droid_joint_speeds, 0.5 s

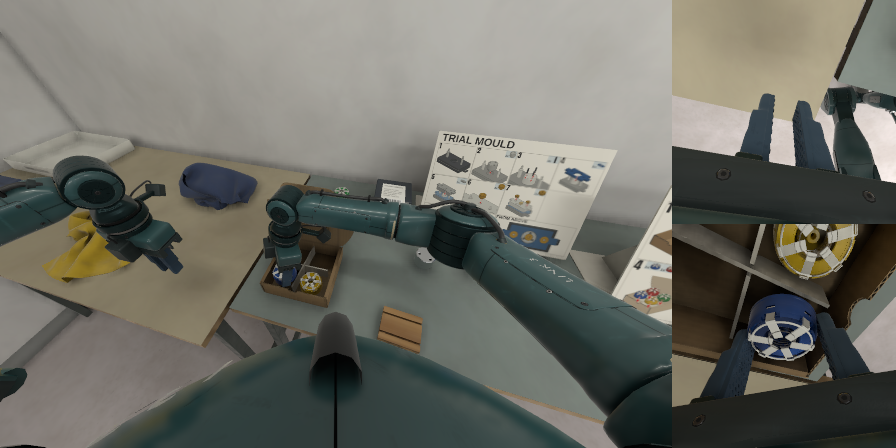R joints 69 -3 -87 73 75 -79 145, 416 131 52, -7 18 -98, -94 -35 0, 55. L joints 58 76 -61 119 83 -92 27, 373 345 142, 0 0 -100, -24 -97 0, 18. Torso joints 407. Base. Head 0 46. Camera 110 0 536, 70 0 -72, 0 -100 0

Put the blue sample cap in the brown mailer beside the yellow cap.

[-0.02, -0.01, -0.01, -0.02, -0.02, 0.02, -0.01, 0.54, 0.00, 0.00, 0.00, 0.00, 0.00, 0.00, 0.00, 0.83, 0.000, 0.000, 0.000, 0.000, 0.00, 0.00]
